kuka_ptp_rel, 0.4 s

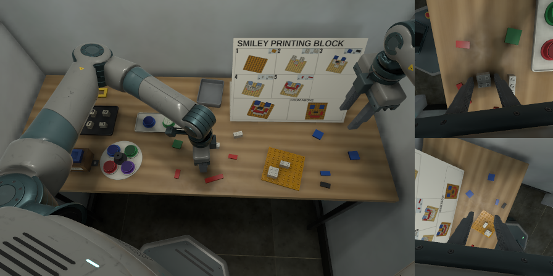R joints 105 30 -98 78 -77 92 -83, 704 -200 257, 0 0 -100, -76 -65 0, 50. L joints 77 35 -96 125 74 -85 38, 459 120 22, 0 0 -100, 81 59 0, 50. Torso joints 688. Base. Camera 175 -113 878, 38 28 -88, 55 -83 -3

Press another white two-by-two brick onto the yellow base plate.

L: PTP_REL {A1 0.05, A2 -0.01, A3 -0.02, A4 -0.06, A5 0.13, A6 0.03, A7 -0.56}
L: GRIP(10.5)
